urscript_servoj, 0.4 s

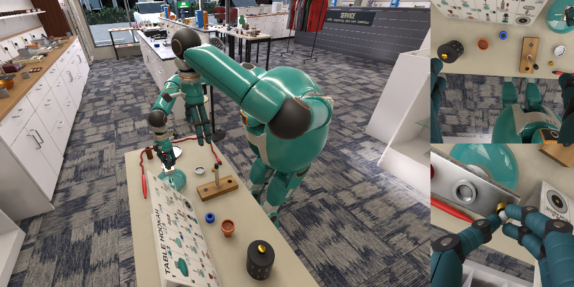R joints 105 36 -91 73 101 -76 -64, 553 -57 202, 1 0 -100, -51 86 0, 2, tips 0 -10 146, 12 11 148, -12 7 146. L joints 113 59 -57 88 -71 116 -29, 463 171 493, 0 0 -100, 0 -100 0, 126, tips 0 75 145, 12 -74 147, -12 -74 147. Torso joints 462. Base. Camera 614 698 818, -30 -76 -58, -92 40 -4
servoj([1.8302, 0.6285, -1.5913, 1.2700, 1.7547, -1.3181, -1.1159]) # right
rq_move(252) # right
set_thumb([0.000, -0.010, 0.146]) # right
set_index([0.012, 0.011, 0.148]) # right
set_middle([-0.012, 0.007, 0.146]) # right
servoj([1.9723, 1.0279, -0.9926, 1.5282, -1.2440, 2.0192, -0.5076]) # left
rq_move(0) # left
set_thumb([0.000, 0.075, 0.145]) # left
set_index([0.012, -0.074, 0.147]) # left
set_middle([-0.012, -0.074, 0.147]) # left
set_torso([0.462])
set_base([0.000, 0.000, 0.0000])

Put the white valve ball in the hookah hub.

rq_move(246) # right
set_thumb([0.000, -0.012, 0.146]) # right
set_index([0.012, 0.013, 0.147]) # right
set_middle([-0.012, 0.009, 0.146]) # right
set_base([0.000, 0.000, 0.0003])
